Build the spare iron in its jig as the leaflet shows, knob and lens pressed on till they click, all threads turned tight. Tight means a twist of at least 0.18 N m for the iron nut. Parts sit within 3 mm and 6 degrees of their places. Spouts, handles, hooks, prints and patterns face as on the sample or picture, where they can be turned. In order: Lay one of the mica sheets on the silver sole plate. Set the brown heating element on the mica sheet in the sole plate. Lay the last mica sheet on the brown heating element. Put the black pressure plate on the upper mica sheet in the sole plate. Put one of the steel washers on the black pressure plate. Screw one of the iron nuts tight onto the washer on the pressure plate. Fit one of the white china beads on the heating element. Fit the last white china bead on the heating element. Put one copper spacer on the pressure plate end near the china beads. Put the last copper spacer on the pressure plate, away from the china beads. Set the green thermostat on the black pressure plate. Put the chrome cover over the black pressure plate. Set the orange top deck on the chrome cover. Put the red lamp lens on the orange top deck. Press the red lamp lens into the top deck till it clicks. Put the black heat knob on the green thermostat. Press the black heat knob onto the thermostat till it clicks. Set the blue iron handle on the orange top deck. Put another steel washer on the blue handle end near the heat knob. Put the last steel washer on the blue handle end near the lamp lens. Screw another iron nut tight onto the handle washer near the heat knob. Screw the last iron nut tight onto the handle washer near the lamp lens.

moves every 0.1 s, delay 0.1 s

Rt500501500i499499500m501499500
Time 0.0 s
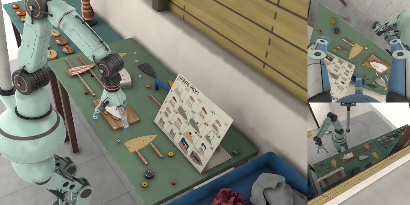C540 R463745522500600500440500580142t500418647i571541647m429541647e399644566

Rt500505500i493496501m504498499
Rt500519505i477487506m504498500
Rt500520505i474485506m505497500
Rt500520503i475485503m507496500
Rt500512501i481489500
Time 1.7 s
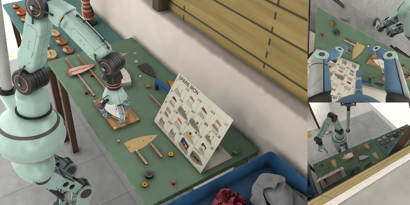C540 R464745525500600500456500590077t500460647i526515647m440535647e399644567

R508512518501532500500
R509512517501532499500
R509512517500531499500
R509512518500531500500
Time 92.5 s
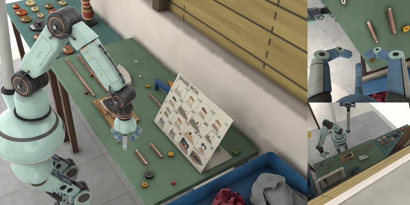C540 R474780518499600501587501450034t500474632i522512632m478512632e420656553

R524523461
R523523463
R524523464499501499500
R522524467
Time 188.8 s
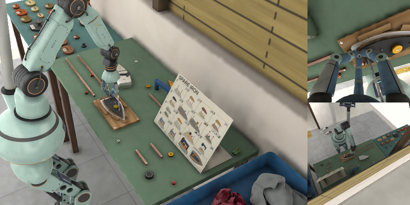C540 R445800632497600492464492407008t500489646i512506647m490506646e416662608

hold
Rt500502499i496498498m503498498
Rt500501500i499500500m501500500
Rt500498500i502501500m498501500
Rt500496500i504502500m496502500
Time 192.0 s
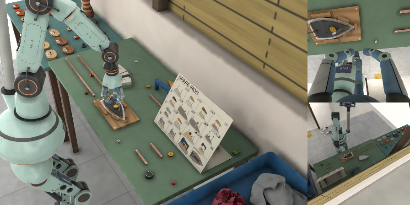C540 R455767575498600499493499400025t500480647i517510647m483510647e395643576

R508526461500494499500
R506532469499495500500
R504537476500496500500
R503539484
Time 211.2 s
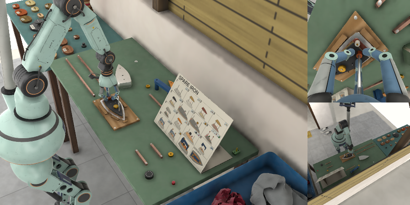C540 R443799624499600500571501571024t500480646i518510646m482510646e414658602

R500475500t500499500
R500464500
R500455500
R498452503
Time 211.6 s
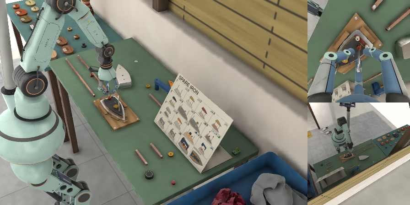C540 R443786624500600500571500571026t500479646i518511646m482511646e407652597

R492459515500501500500
R485470527500503500500
R479488537500504500500
R477504542500504500500
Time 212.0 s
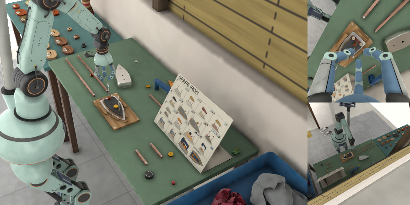C540 R438770632500600500573500569026t500479646i518511646m481511646e395645590

R476515542500504501500
R477519541500504501500
R477522541501505501500
R477523541501505500500
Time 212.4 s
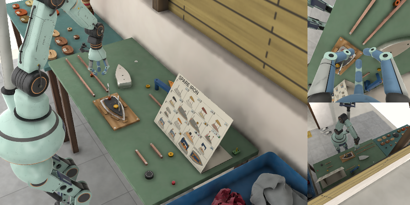C540 R428777650500600499577501564026t500479646i519511646m481511646e397649600

R477523540501504500500
R476523541501504500500
R477522540501504500500
R478522539501504500500
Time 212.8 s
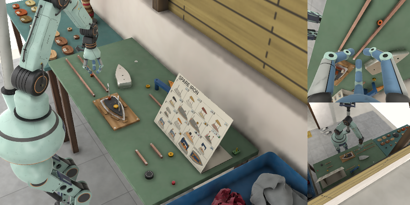C540 R417787668500600499581500559026t500479646i519511646m481511646e398656615

R478522539501504501500
R479520536501504501500
R484515527501503500500
R490510517
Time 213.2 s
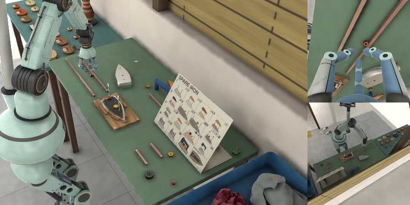C540 R408795684500600499584501554026t500479646i519511646m481511646e396666629

R495505508500501500500
hold
hold
hold
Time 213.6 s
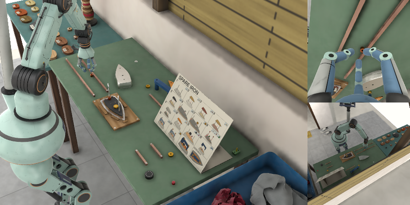C540 R406797688500600499585500552026t500479646i519511646m481511646e395669633

R501505500
R501510500
R500514500
R500516500
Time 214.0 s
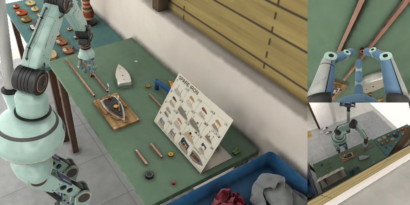C540 R407800688500600499585500552026t500479646i519511646m481511646e395670634

R500515500501500500500
R500513500
R500512500
R500509500
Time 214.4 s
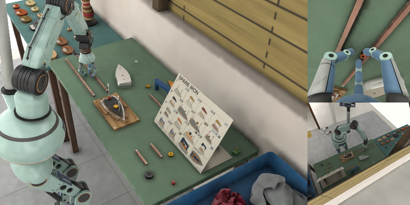C540 R407807688500600500585500552026t500479646i519511646m481511646e396674637

R500505500
hold
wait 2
Ri494497500m506497501
hold
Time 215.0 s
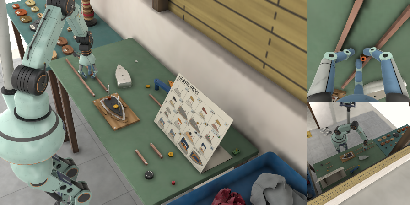C540 R407808688500600500585500552026t500479646i519511646m481511646e397675638

Ri494496500m506496500
Rm504497499
Ri498499500m503498499
Ri498499500
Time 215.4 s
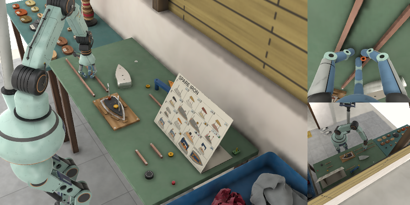C540 R407808688500600500585500552018t500479646i513507647m487507647e397675638

Ri497499499m503499499
Ri496499499m504500499
Ri495500499
hold
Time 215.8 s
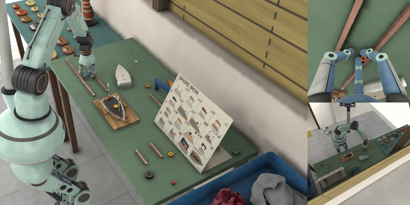C540 R407808688500600500585500552016t500479646i512507647m488506647e397675638

Ri495500498m504501499
hold
hold
R498500499
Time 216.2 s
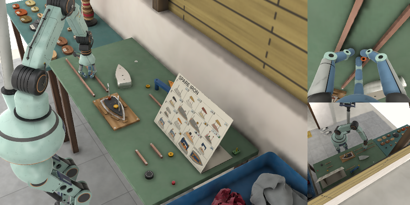C540 R407808688500600500585500552016t500479646i511507647m488507647e397675638

R496500497
R495500497
R495500497
R495500497
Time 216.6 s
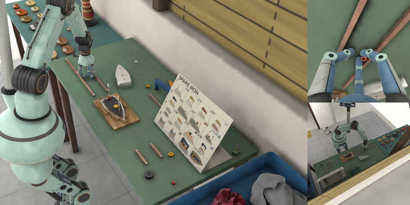C540 R405808687500600500585500552016t500479646i511507647m488508647e396675638

R495500497
hold
hold
hold
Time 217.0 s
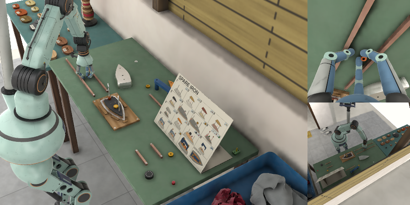C540 R403808686500600500585500552016t500479646i511507647m488508647e395674638

Ri501500500m500499500
Ri499500500m501500500
Rt500498500i502501500m498501500
Rt500495500i503502500m496503500
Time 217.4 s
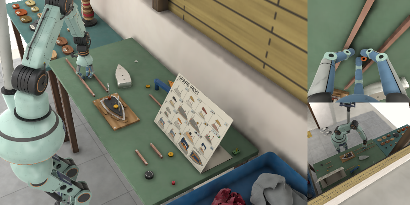C540 R403808686500600500585500552017t500479646i512507647m488507647e395674638

Rt500495500i509506499m491506499
Rt500498500m492505499
Ri506503500m495503500
Rm498500500
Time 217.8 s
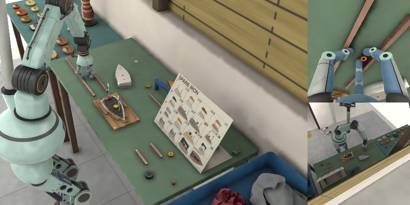C540 R404808686500600500585500552031t500477646i520512646m480513646e395674638

R500498499t500498501
R500493499
R501488501t500498501
R504485503t500500501
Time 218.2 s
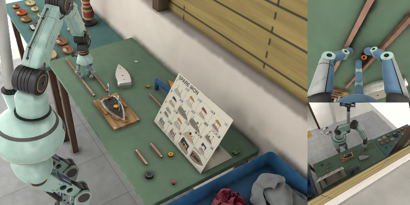C540 R404806686500600500585500553033t500475647i521512647m479512647e395673637

R506486504t500501500
R507489504
R505493503
R502497502
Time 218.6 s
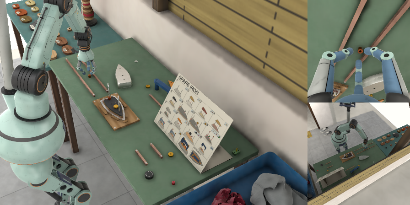C540 R406801687500600500585500552032t500476647i521512647m479512647e395671634

hold
hold
hold
R501504500t500502499i498499499m502499499
R501509501t500507498i492496497m507496497
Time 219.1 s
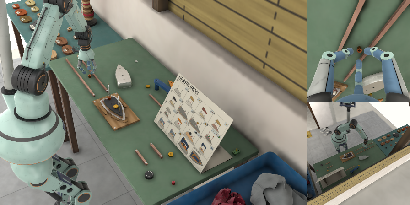C540 R406800688500600500585500552032t500476647i521512647m479512647e395670634

R501512501t500502499i497499499m502499499
R500512501t500506498i493496497m507496497
R500511500t500500501i500500502m500500502
R500510500t500502500i498499500m502499500
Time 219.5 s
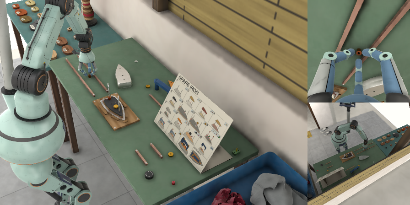C540 R407805688500600500585500552023t500480645i516510645m483510645e396673637

Rt500499501i502501502m498501502
Rt500503499i496497498m504498498
R500500500t500499501i501500501m499501501
Rt500503499i495497498m505497498
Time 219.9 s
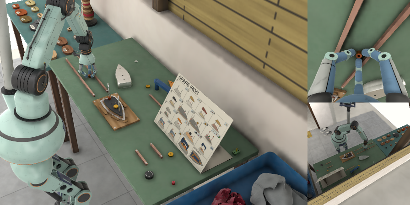C540 R407807688500600500585500552018t500482645i514508645m485508645e396675638

Rt500503501i498499502m501499502
Ri498499501m502499501
Rt500503501i498499501m501499501
Rt500504500i496498500m504498500
Rt500501500
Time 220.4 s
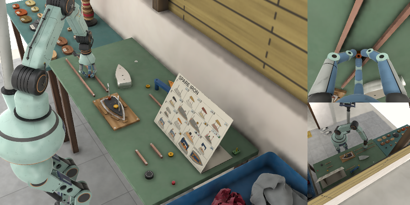C540 R407808688500600500585500552013t500485647i512507647m487507646e396675638

Rt500502499i496498498m503498498
Rt500505497i493496495m507496496
hold
Ri494497497
R500496500
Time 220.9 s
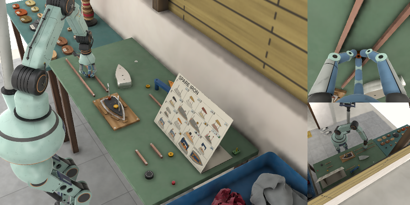C540 R407808688500600500585500552011t500486646i511506646m488507646e396675638

R500490500
R500479500i494497497
R500468499
R503459495
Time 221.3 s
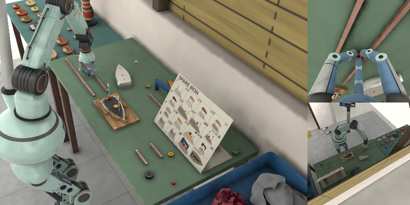C540 R407803688500600500585500552011t500487646i511506646m488507646e396672635

R507454488499501500500
R514460476499502500500
R520470466500503500500
R524477460500504500500
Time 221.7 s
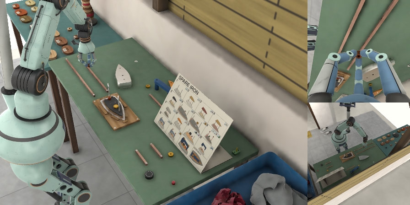C540 R411783680500600500586500551011t500487646i511506646m488507646e394658619

R525482457499504500500
R526486455499504500500
R526489455499504500500
R526489455499504500500
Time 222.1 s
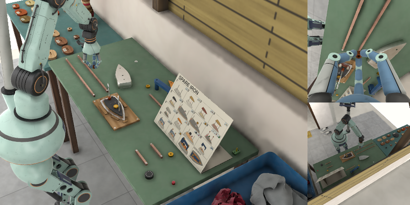C540 R422776661500600500589500545011t500487646i511506646m488507646e396650605

R526489454499505500500
R526490455499505500500
R527490455499504500500
R527489455499504500500
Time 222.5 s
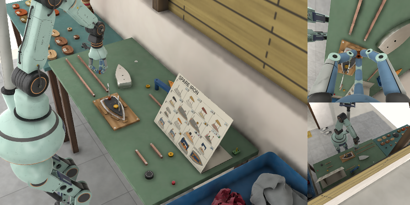C540 R433771641499600500592501539011t500487646i511506646m488507646e395646593

R526489455499504500500
R526490455500504499500
R526491455499504499500
R526493457499504500500
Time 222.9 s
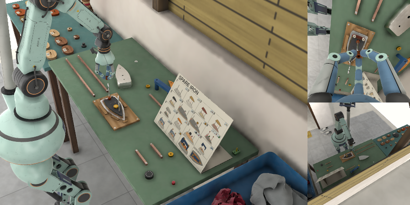C540 R443767624499600501594500534011t500487646i511506646m488507646e394644587

R526496458499504500500
R524502460499504499500
R522508463499503499500
R515513476499502500500
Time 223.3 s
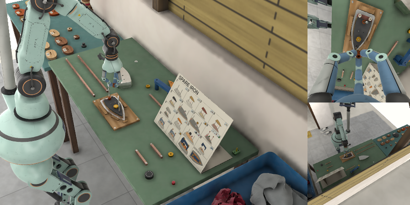C540 R454766606499600501596500529011t500487646i511506646m488507646e395643582

R507515489
R503510496
R501504499
hold
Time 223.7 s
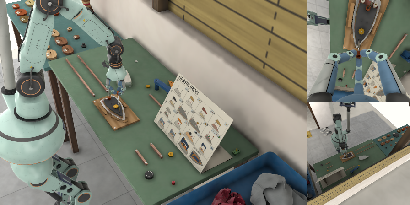C540 R458771599499600500596501527011t500487646i511506646m488507646e401645582

hold
R500502500
R500504501
R500505501
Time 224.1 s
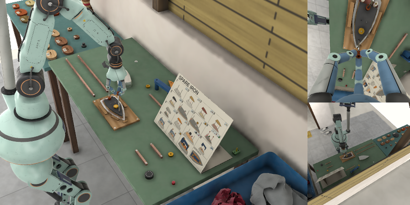C540 R458771599499600500596501527011t500487646i511506646m488507646e401646582

R500504500
R500504500
R500504500
hold
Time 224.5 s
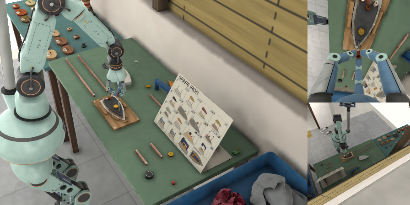C540 R458773599499600500596501527011t500487646i511506646m488507646e402646583

hold
hold
R500504500
R500510500t500503499i494498497m507495496
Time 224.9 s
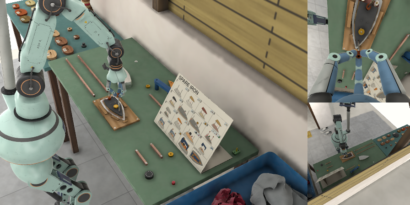C540 R458774599499600500596501527011t500487646i511506646m488507646e403646583

R500517500
R500524500
R500528500
R500529500
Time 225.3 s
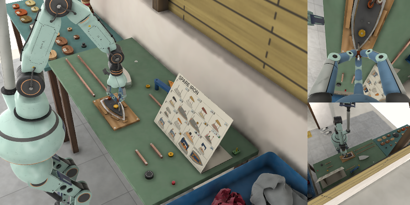C540 R458784599499600500596501527011t500486646i511506646m488506646e410650585

R500528500
R499527500
R499522500
R500516500
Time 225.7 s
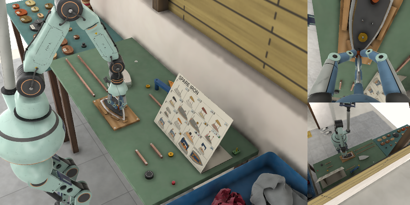C540 R458794599499600500596501527011t500486647i511506646m488506646e417655588

R500511500
R500508500
R500504500
hold
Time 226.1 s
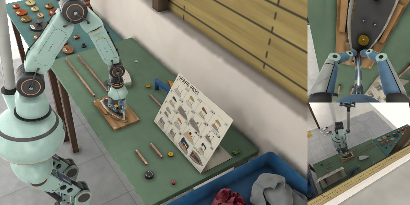C540 R458799599499600500596501527011t500486647i511506646m488506646e422658589

hold
R500500500i496498498m505498497
Rt500501499i499499499m502499499
Rt500499500i501501500m499501500
Rt500496500i503502500m497501500
